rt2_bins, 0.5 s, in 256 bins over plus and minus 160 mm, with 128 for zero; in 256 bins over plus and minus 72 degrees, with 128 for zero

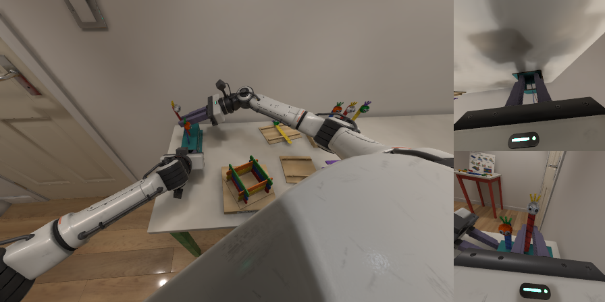R 629 -183 122, 48 81 -35, 86 -51 1, 17. L 555 -162 19, 69 -41 -59, 51 86 0, 26. Base. Head -35 48. Camera 133 -45 487, 55 -39 -74, -58 -82 0

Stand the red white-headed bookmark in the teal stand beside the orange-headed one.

0 122 116 126 147 117 127 254 128 128 128 128 128 128 203 128 128 128 128 128
